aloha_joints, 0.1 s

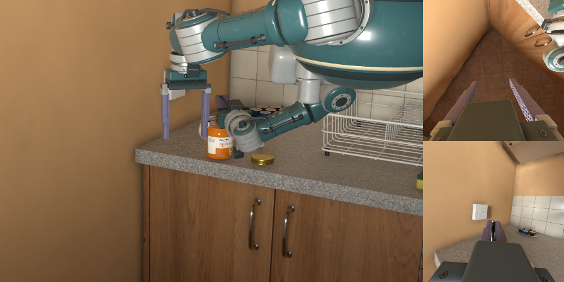R joints 21 18 -48 60 -72 -85 116, 438 -338 153, 65 -74 16, -75 -66 0, 8. L joints 74 -4 -79 59 70 -91 15, 377 -25 147, 0 0 -100, -72 -69 0, 74. Torso joints 731. Camera -271 1190 526, 42 -87 -28, -90 -44 3
[1.286, -0.069, -1.385, 1.024, 1.225, -1.590, 0.254, 0.93, 0.366, 0.318, -0.846, 1.056, -1.263, -1.478, 2.031, 0.10, 0.731]

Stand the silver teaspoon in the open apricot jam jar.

[1.285, -0.069, -1.385, 1.025, 1.225, -1.589, 0.254, 0.93, 0.382, 0.265, -0.858, 0.916, -1.280, -1.466, 2.121, 0.00, 0.731]
